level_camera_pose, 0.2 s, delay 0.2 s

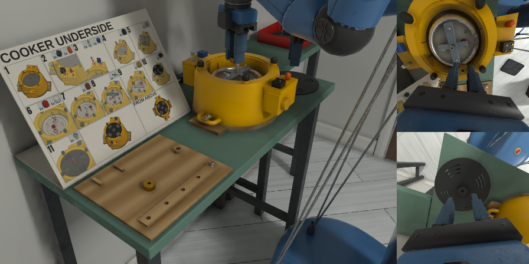R 298 446 1117, 0 100 0, -12 0 -99, 42. L 91 351 902, 0 100 0, 52 0 -85, 23. Base. Camera 520, 0 54 84, 100 0 0
R575611529500600500488500401042 L523588475500600500552500415023 B500500500

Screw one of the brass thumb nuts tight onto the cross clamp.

L531591494500600500578500437000
